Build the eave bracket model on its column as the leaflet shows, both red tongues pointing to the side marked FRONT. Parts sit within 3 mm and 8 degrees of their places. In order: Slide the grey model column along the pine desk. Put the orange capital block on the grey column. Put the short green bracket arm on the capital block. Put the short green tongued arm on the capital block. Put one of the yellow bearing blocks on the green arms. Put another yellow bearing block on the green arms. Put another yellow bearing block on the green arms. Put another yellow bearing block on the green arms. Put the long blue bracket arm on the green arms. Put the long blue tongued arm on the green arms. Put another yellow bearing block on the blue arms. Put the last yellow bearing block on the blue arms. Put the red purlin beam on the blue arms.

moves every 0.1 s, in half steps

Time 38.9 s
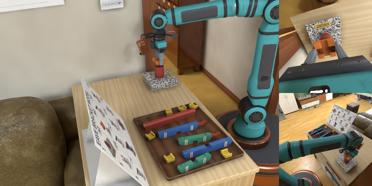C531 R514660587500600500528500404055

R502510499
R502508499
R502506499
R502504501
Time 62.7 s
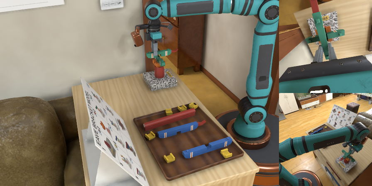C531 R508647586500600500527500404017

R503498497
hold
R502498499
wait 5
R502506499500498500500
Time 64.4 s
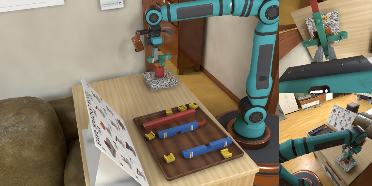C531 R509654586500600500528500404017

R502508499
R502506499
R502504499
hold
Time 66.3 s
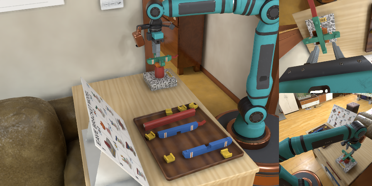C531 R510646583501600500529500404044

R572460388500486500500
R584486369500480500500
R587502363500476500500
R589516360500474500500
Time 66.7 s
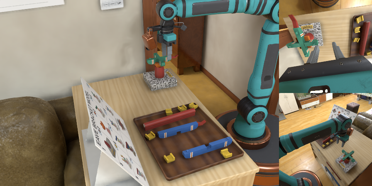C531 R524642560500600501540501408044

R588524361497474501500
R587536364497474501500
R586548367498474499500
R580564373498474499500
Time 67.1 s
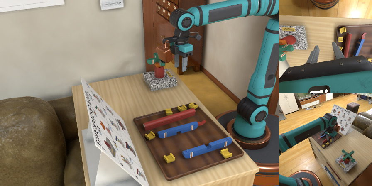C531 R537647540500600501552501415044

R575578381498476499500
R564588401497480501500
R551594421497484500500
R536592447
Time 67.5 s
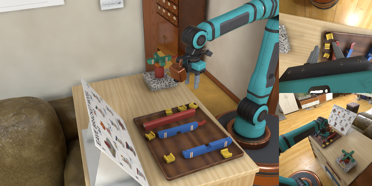C531 R548663521499600501563501422044

R523584467
R513566485
R508546494498500499500
R504524498
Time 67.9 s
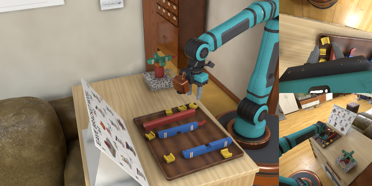C531 R550674518500600500564500423044

hold
R502502501
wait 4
R500498503
hold
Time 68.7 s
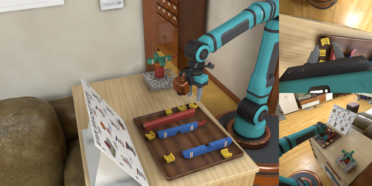C531 R550675518500600500564500423044

hold
hold
R500510500
R500524500
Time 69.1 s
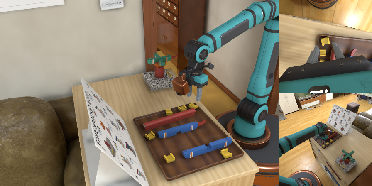C531 R550675518500600500564500423044

R499540502500498500500
R502546501
R502544501
R502536501
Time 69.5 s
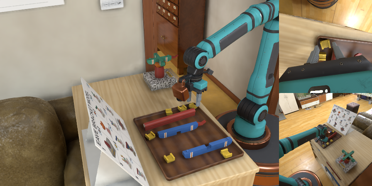C531 R550682518500600500564500424044

R502526501
R502516501
R502508501
hold
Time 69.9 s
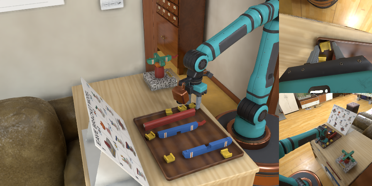C531 R550686518500600500564500424044

hold
hold
R502498501500500500479
hold
hold
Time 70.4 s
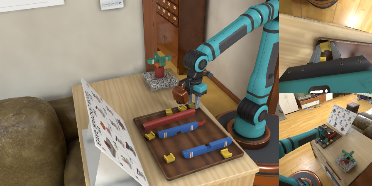C531 R550686518500600500564500424031

hold
R502494501
R502472501
R502442501
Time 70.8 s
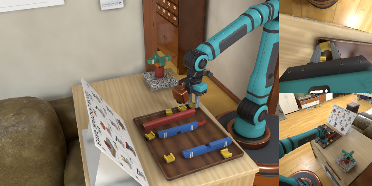C531 R550684518500600500564500424031

R498404506499504502500
R493378515500506500500
R476364535500512500500
R460362558500516500500
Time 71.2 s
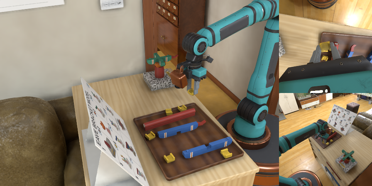C531 R549668520500600500562500422031

R443374582500520500500
R430390600502524501500
R418410613502526501500
R411426621503526499500
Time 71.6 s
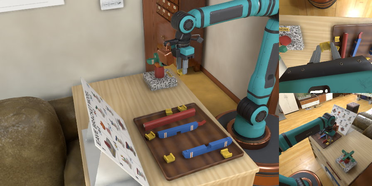C531 R536647537500600499550499413031

R406442630503526499500
R404456634503526499500
R402468637502526501500
R403480636502524501500
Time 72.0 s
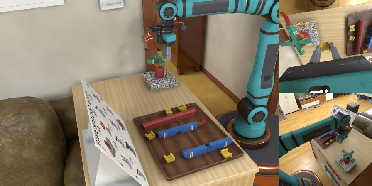C531 R520639559500600499536499407031

R408490629502520501500
R416498616502516501500
R431506599502510501500
R445514581
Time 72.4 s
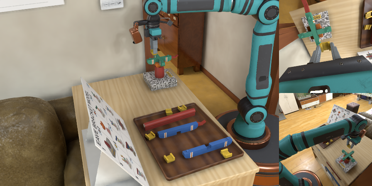C531 R507639576500600499528499404031

R462518558
R475520536
hold
R496506507
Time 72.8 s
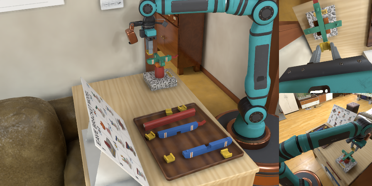C531 R502642584500600499528499404031

hold
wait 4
R503498497
hold
hold
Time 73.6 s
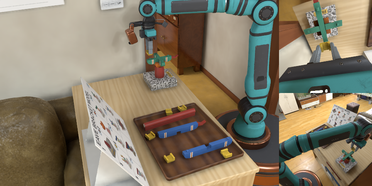C531 R502643584500600500528500404031

hold
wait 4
R502506499
R502514499
R503518497
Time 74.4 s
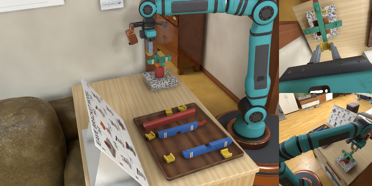C531 R502644583500600500528500404031

R502518499
R502516499
R502516501
R502512499
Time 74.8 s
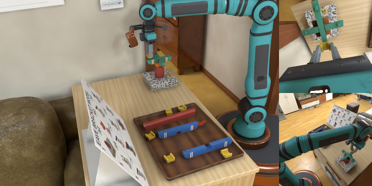C531 R502647583500600500528500404031

R502510499
R502506499
R502504501
R502502501
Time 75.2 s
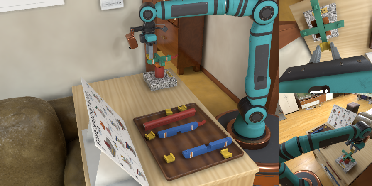C531 R502649583500600500528500404031

hold
R502498499
hold
hold
R502498499502500501513
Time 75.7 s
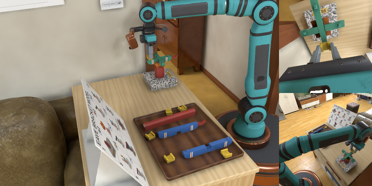C531 R502649583500600500528500404031

hold
hold
hold
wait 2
R502470501
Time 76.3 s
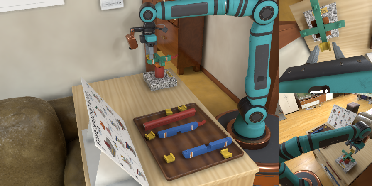C531 R502649583500600500528500404044

R504444495
R510422474
R519420443500502500500
R528438402500504500500
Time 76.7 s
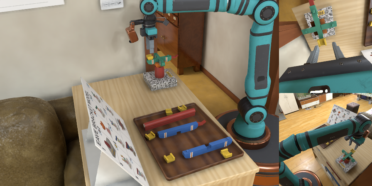C531 R503638578500600500527500404044

R536464367500508500500
R541492345498510499500
R543510340498512499500
R542524339498512500500
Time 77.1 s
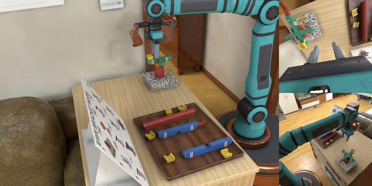C531 R509636553500600501522501402044

R543536342498512500500
R541550345498512500500
R542562349498512500500
R537582360498512500500
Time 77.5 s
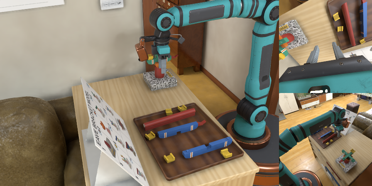C531 R516644528500600501515501401044

R534596374498512500500
R529610397498510500500
R522612422498508500500
R516604449
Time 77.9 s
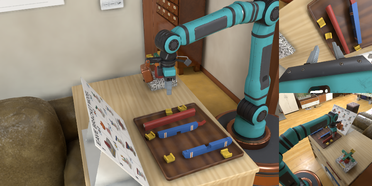C531 R520660512500600501510501400044

R509590471
R505568486
R503548494
R502526498
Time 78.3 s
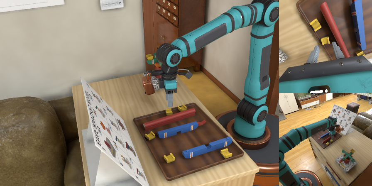C531 R521673508500600500509500400044

R502510500
hold
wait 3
R500498504
hold
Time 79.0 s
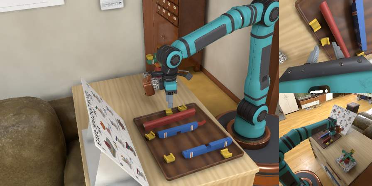C531 R521675508500600500509500400044

hold
R502498502
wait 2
R500510500
R500524500
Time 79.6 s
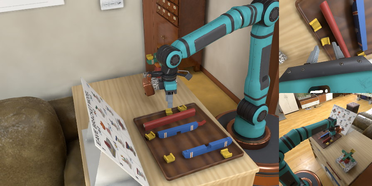C531 R520675508500600500509500400044

R500540500
R502546502
R502542502
R502536502
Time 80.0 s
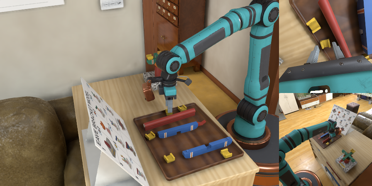C531 R520682508500600500509500400044

R502526502
R502516500
hold
hold
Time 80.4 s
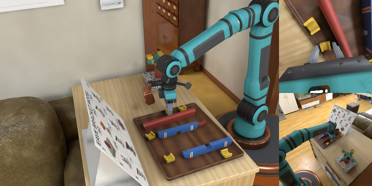C531 R520686508500600500509500400044

hold
R500498502
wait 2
R502498502500500502479
hold
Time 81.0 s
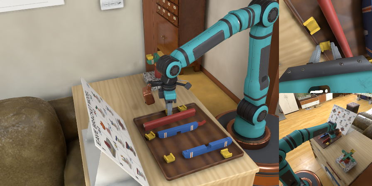C531 R520686508500600500509500400031

hold
R502498500500500500500
R502484500
R502458500
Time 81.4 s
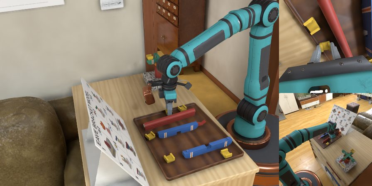C531 R520686508500600500509500400031

R501422506
R503388512500498500500
R503368532500496500500
R507360557500494500500
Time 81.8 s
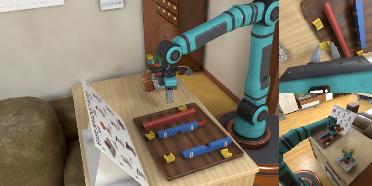C531 R520668511500600500510500401031

R509366589500492500500
R512380616500490500500
R512400634500488500500
R513418647502488500500
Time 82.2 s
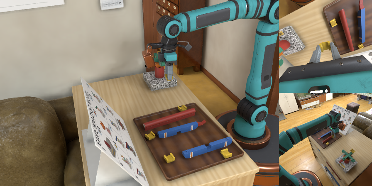C531 R522648530500600499516499401031

R514436658502488500500
R515450663502488500500
R515462668502488500500
R514474668502490500500
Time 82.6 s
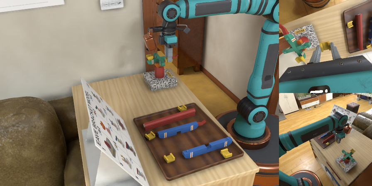C531 R524640556500600499523499403031

R515484663502490498500
R514494654502492499500
R511504635
R511510613504496501500
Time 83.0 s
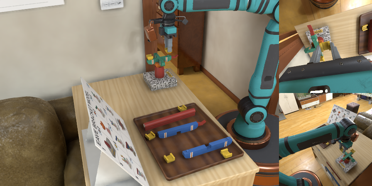C531 R526639579500600499527499404031

R510516586
R507520558
R503518532
R502512515
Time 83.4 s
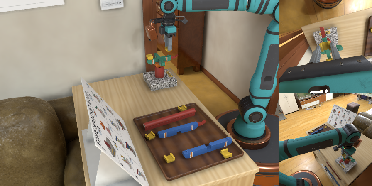C531 R527642590500600500527500404031

R503504505500500500500
hold
hold
hold
hold
hold
R502498499
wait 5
